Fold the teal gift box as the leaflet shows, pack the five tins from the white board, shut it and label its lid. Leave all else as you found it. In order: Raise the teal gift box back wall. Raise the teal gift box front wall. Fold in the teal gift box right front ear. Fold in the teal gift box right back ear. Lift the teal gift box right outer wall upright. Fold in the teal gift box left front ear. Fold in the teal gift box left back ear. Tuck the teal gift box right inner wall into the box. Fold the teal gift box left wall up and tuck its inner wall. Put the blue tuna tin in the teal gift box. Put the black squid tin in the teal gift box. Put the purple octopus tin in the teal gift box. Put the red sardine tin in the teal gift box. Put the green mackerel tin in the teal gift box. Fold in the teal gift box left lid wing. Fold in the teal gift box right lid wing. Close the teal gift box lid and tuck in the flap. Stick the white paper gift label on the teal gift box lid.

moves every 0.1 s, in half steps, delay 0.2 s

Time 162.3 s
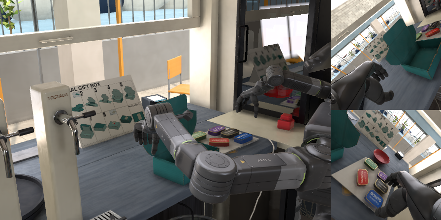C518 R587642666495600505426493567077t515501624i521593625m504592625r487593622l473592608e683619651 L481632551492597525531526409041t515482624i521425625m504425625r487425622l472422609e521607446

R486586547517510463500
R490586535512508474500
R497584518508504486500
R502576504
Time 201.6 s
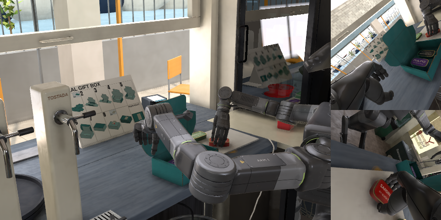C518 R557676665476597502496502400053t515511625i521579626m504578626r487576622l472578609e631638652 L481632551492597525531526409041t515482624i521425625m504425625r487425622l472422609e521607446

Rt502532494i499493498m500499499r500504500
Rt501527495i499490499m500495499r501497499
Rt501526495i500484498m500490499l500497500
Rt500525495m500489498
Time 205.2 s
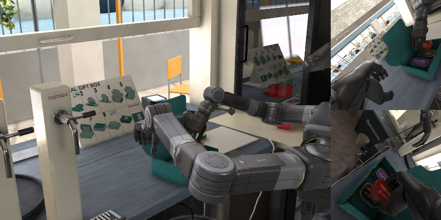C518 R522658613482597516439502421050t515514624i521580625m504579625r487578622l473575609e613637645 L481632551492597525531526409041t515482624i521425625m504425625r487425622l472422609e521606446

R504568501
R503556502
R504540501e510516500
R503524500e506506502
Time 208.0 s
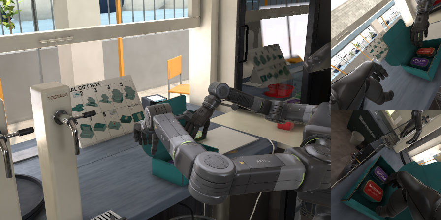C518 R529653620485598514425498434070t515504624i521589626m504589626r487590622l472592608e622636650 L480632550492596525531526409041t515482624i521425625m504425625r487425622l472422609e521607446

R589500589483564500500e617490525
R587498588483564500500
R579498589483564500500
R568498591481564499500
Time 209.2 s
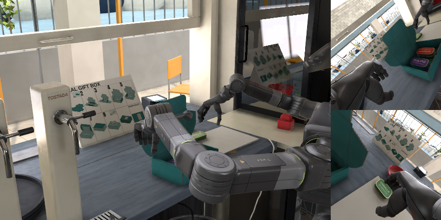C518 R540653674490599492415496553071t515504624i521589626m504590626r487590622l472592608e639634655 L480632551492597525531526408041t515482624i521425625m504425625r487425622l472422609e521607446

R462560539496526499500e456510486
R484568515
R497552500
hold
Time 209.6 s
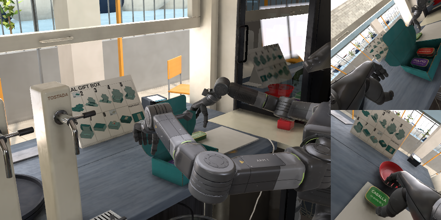C518 R531664683489599489428500569071t515504624i521589626m504590626r487590622l472592608e629635652 L481632551492597525531526409041t515482624i521425625m504425625r487425622l472422609e521606446

hold
R501498498502500501500
R501498498
hold
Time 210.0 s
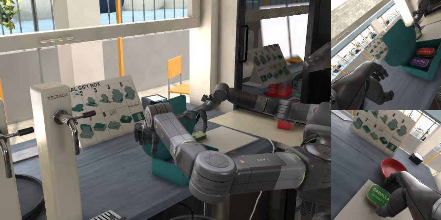C518 R531666683489599489427499569071t515504624i521589626m504590626r487590622l472592608e629637652 L481632551492597525531526409041t515482624i521425625m504425625r487425622l472422609e521606446

R501506498
R502520501500502500500
R502532501
R502532501500502500500
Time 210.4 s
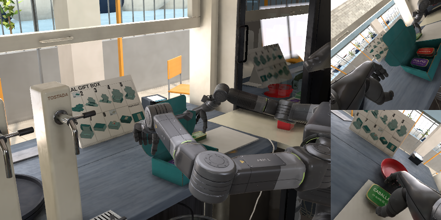C518 R531668683488599490428499569071t515504624i521589626m504590626r487590622l472592608e629638652 L481632551492597525531526409041t515482624i521425625m504425625r487425622l472422609e521606446

R503528500
R503526500
R503520500
hold
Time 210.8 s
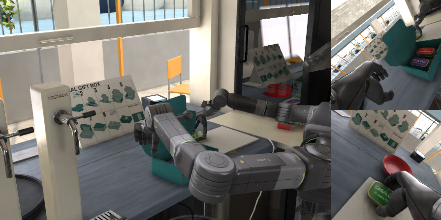C518 R531675684488599490428499570071t515504624i521589626m504590626r487590622l472592608e630640651 L481632551492597525531526409041t515482624i521425625m504425625r487425622l472422609e521606446

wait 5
R501496498
hold
hold
hold
R502498497t500506500i500496500m500494500r500495500l500495501
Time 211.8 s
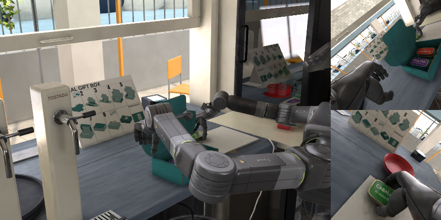C518 R531676684488599490428499570071t515504624i521589626m504590626r487590622l472592608e630641651 L481632551492597525531526409041t515482624i521425625m504425625r487425622l472422609e521606446

Rt500511500i500490500m500489500r500489500l500489501
Rt500512500i500489500m500488500r500488500l500487500
Rt500511500i500489500m500488500r500488500l500489500
Rt500499500i499499500m500499500r500495500l500497500
Rt501509499i499496499m500499499
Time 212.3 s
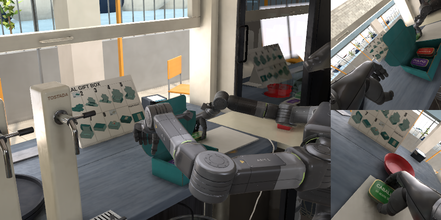C518 R531676683488599490428499570053t515512625i522580626m504579626r487578622l473578609e630641651 L481632551492597525531526409041t515482624i521425625m504425625r487425622l472422609e521606446

Rt501521497i499492498m500498498r500498499
Rt502528495i500488498m500495498
Rt501525495i500487498r501496499
Rt501527495i500484498m500491499r501496499l500497500
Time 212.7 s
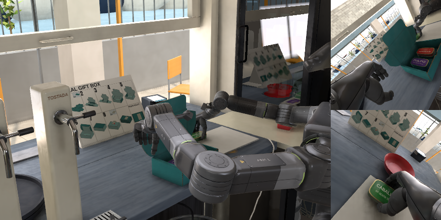C518 R531676683488599490428499570051t516514624i521580625m504579625r487577622l473578609e630641651 L481632551492597525531526409041t515482624i521425625m504425625r487425622l472422609e521606446

hold
Rt500526495
Rr500497500
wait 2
R502460497
R502424497
R502396497
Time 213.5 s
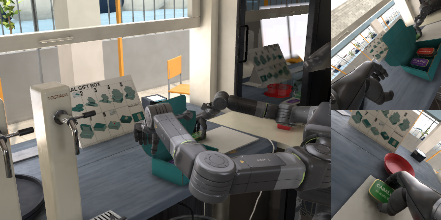C518 R531676683489599490428499570050t515514624i521580625m504579626r487577622l472575609e630640651 L481632551492597525531526409041t515482624i521425625m504425625r487425622l472422609e521607446

R508400489
R520416462500498500500
R535440434e535482513
R548468409500496500500
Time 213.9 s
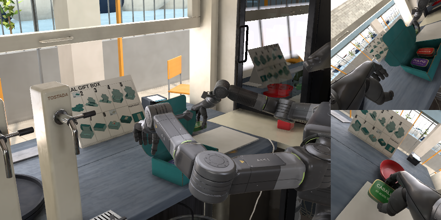C518 R532658682488599490428499570050t515514624i521580625m504579626r487577622l472575609e630634653 L481632551492597525531526409041t515482624i521425625m504425625r487425622l472422609e521606446

R555486399
R556496395498496499500
R553500393498496499500
R541500389498496499500
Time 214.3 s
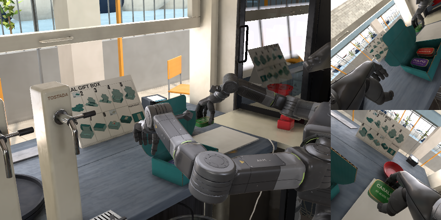C518 R541652665488599490427498569050t515514624i521580625m504579626r487577622l472575609e640634655 L481632551492597525531526409041t515482624i521425625m504425625r487425622l472422609e521607446

R522500385498496499500
R489500389498494499500e460508494
R458500394498494499500e428506487
R434500400498494499500
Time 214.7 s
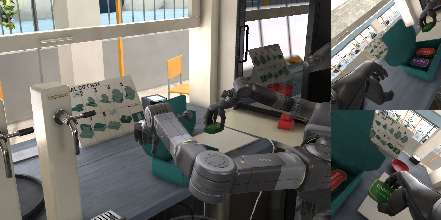C518 R548652644488599490426498567050t515514624i521580625m504579626r487577622l472575609e640635654 L481632551492597525531526408041t515482624i521425625m504425625r487425622l472422609e521607446

R422500409
R420500413500496500500
R422498414500496500500
R422498414499494502500
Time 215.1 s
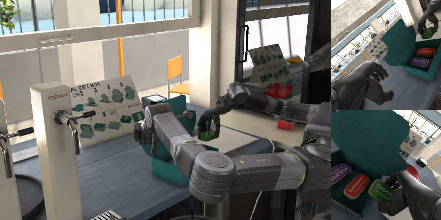C518 R535653625490599489424499564050t515514624i521580625m504579626r487577622l472575609e621637649 L480632551492597525531526408041t515482624i521425625m504425625r487425622l472422609e521607446

R422500417e411494448
R438516433500496500500e433498456
R455528453
R479526478t499527495r500496499
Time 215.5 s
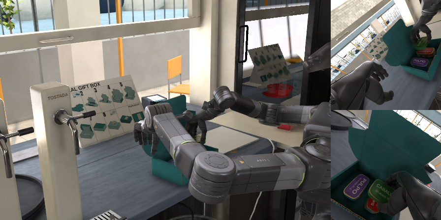C518 R519653608490599488422500562050t515514624i521580625m504579626r487577622l472575609e603636639 L481632551492597525531526409041t515482624i521425625m504425625r487425622l472422609e521606446

R496508492500500503500
R504498501
hold
hold
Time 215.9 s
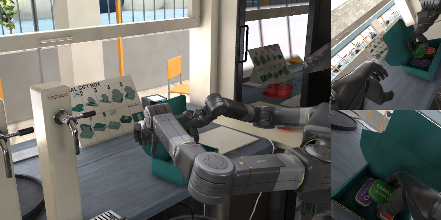C518 R515658604490599488421499561051t514514624i521579625m504579626r487577622l472575609e601638637 L480632551492597525531526409041t515482624i521425625m504425625r487425622l472422609e521607446

hold
hold
R503498502t502527494
hold
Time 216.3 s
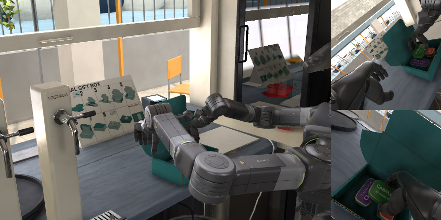C518 R515658604490599489421499561051t513513624i521579625m504579626r487577622l472575609e601638637 L480632551492597525531526409041t515482624i521425625m504425625r487425622l472422609e521607446

hold
R503520502
R503540502
R504544501
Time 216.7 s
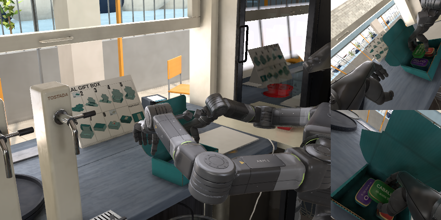C518 R515659604490599489421499561050t514514624i521580625m504579626r487577622l472575609e601638637 L481632551492597525531526409041t515482624i521425625m504425625r487425622l472422609e521607446

R503528500
R503516500
R504512501
R503506502
